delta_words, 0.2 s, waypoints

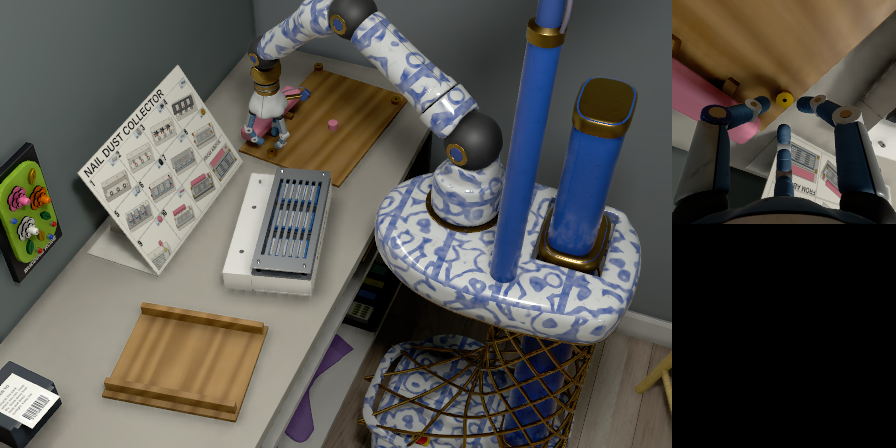R -175 1396 1691, 0 100 2, -29 2 -96, 35, tips 0 -27 147, 22 13 147, -22 12 146. Base. Camera 1462, -1 71 71, 100 1 0

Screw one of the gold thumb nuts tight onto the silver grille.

R down 14 near 1 open 1t500500500i501501500m500500499 B500500500
